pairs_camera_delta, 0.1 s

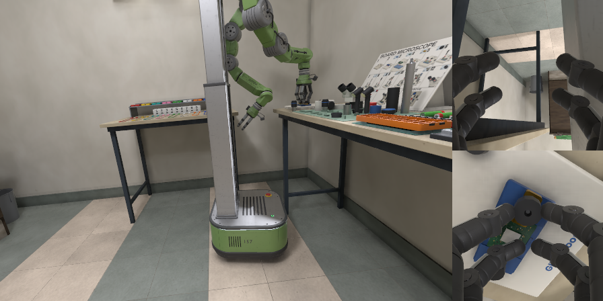R 480 -311 1297, 8 97 25, -83 20 -51, 21, tips 19 -18 146, 18 19 147, -18 11 144, -18 -10 144. L 106 -167 1416, -59 73 34, -20 27 -94, 49, tips 18 33 147, 18 -33 146, -18 -33 146, -18 33 146. Base. Camera 943, -8 -96 -26

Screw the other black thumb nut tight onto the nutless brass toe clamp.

R: position x=+8 y=-2 z=+2 rotation rx=+2.6 ry=+29.0 rz=+7.3 grip=-15 thumb thumb_x=+0 thumb_y=+7 thumb_z=-3 index index_x=+0 index_y=-10 index_z=-4 middle middle_x=+0 middle_y=-1 middle_z=-1 ring ring_x=+0 ring_y=+2 ring_z=+0 | L: position x=+0 y=+0 z=+0 grip=+1 thumb thumb_x=+0 thumb_y=+0 thumb_z=+0 index index_x=+0 index_y=-1 index_z=+0 middle middle_x=+0 middle_y=-1 middle_z=+0 ring ring_x=+0 ring_y=-1 ring_z=+0 | base forward=+0 left=+0 turn_left=+0.0
